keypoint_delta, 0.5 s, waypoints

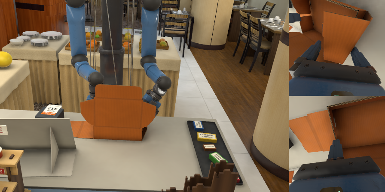R -209 784 1304, 0 100 -6, 100 0 2, 0. L 30 763 1303, -51 81 -29, 84 54 2, 94. Base. Camera 1643, 3 44 90, 100 -6 0

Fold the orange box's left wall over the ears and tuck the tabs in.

R498511500496501505505501505 L488499498495497500503501500 B500500500
